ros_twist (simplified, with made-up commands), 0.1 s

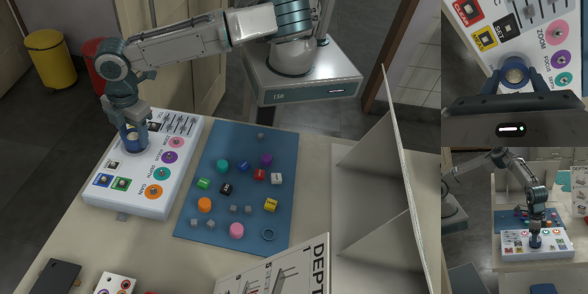R 357 -513 64, 0 0 -100, 65 76 -1, 58. Camera 959 -401 645, -67 12 -73, 17 99 1

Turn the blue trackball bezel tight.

twist: {linear: {x: 0.000, y: 0.000, z: 0.000}, angular: {x: 0.00, y: 0.00, z: -0.03}}
gripper: {position: 0.070}
